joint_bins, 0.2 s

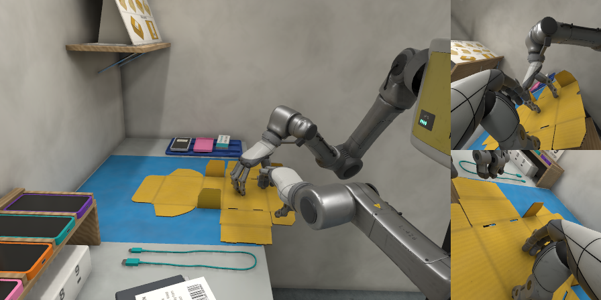R joints 13 21 -23 127 21 -90 13, 535 -164 868, 1 0 -100, 89 46 1, 64, tips 12 11 134, 25 90 136, 6 91 135, -11 93 131. L joints 25 47 -51 129 52 -25 -4, 497 8 929, 20 -58 -79, -26 75 -62, 66, tips 12 -9 134, 25 -92 136, 7 -92 135, -11 -93 131. Torso joints 745. Base. Camera 633 731 1316, -1 -94 -34, -100 0 3

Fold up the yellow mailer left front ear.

128 128 128 128 128 128 128 158 128 128 128 128 129 127 128 128 128 128 128 128 115 124 117 119 121 141 114 164 128 128 128 128 128 128 128 128 128 128 128 128 128 128 128 128
